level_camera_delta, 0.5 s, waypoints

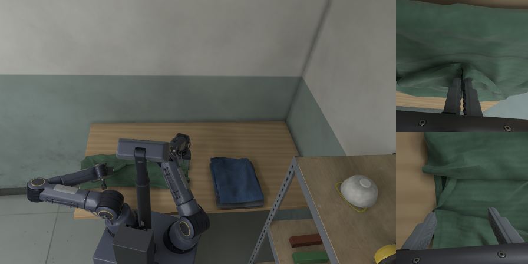R 15 1541 1285, 0 100 0, -99 0 -13, 75. L -426 1561 1233, -8 76 64, -99 0 -13, 4. Base. Camera 1603, 6 70 72, 100 -8 0

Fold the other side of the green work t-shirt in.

R500500500 L501504491502500500502
